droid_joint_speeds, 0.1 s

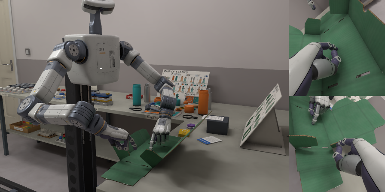R joints 12 46 0 86 86 -75 -62, 517 -376 881, 10 15 -98, 54 83 17, 0, tips 33 78 95, 29 110 121, 6 40 64, -10 38 59, -22 37 54. L joints 50 15 -74 79 66 -48 -23, 510 -89 807, 1 -5 -100, -23 97 -5, 0, tips 33 -78 94, 29 -110 121, 6 -40 64, -10 -38 59, -22 -37 55. Torso joints 745. Base. Camera 1060 -1052 1280, -53 82 -20, 84 55 0

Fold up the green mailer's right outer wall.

[-0.92, -0.14, 0.83, 0.01, 0.65, 0.08, -0.78, 1.00, 0.000, 0.000, 0.000, 0.000, 0.000, 0.000, 0.000, 0.000, 0.000, 0.000, 0.000, 0.000, 0.000, 0.000, 0.000, 0.00, 0.00, 0.00, -0.02, 0.02, 0.00, -0.02, 1.00, 0.000, 0.000, 0.000, 0.000, 0.000, 0.000, 0.000, 0.000, 0.000, 0.000, 0.000, 0.000, 0.000, 0.000, 0.000, 0.000, 0.000, 0.000, 0.00]
